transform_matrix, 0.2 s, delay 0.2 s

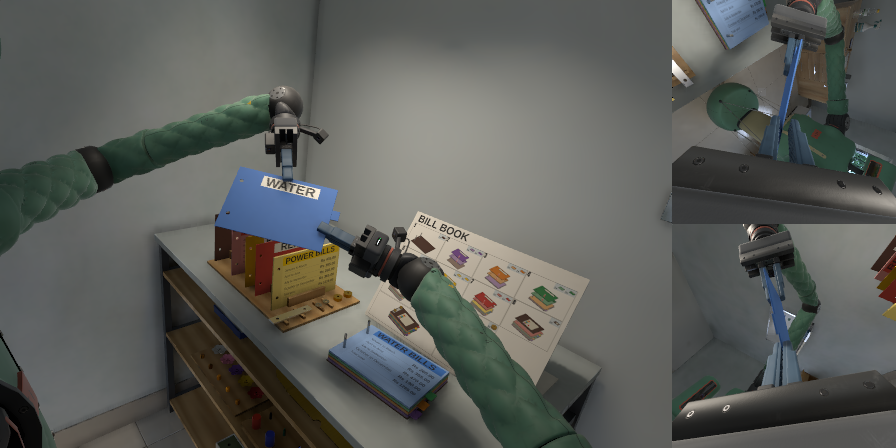R 663 108 297, -45 85 27, 41 47 -78, 1. L 658 226 369, -41 -67 -62, -41 -47 78, 14. Base. Camera 139 -436 605, 67 65 -36, 72 -68 10
right matrix: 0.795 0.409 -0.447 0.663 0.239 0.467 0.852 0.108 0.557 -0.784 0.273 0.297; gripper: 0.001
left matrix: 0.812 -0.413 -0.413 0.658 -0.578 -0.465 -0.671 0.226 0.085 0.783 -0.616 0.369; gripper: 0.014
base: 0.000 0.000 0.000

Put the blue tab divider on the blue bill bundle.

right matrix: 0.825 0.399 -0.401 0.668 0.218 0.430 0.876 0.090 0.522 -0.810 0.267 0.287; gripper: 0.000
left matrix: 0.833 -0.416 -0.365 0.683 -0.547 -0.525 -0.652 0.259 0.079 0.743 -0.665 0.383
